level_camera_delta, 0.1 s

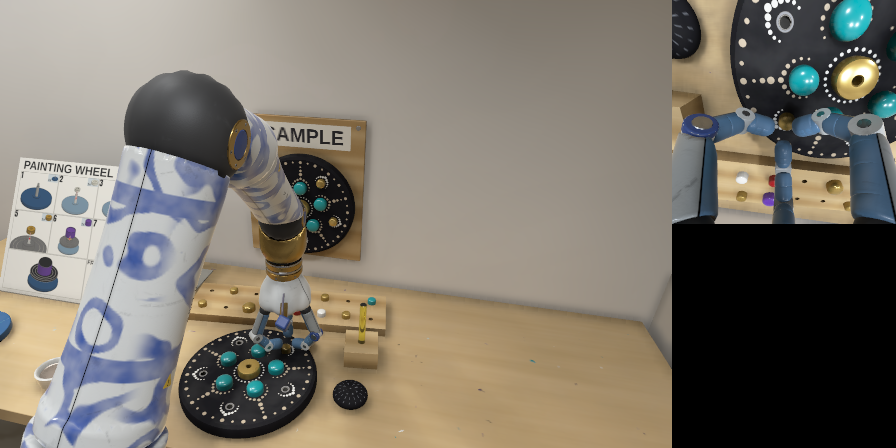R -79 538 611, 0 100 -1, -90 0 44, 21, tips 0 -19 131, 15 9 131, -17 9 131. Base. Camera 1377, 1 44 90, 100 -1 0

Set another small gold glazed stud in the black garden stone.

R508494508500515500503t500499501i502501501m499501501
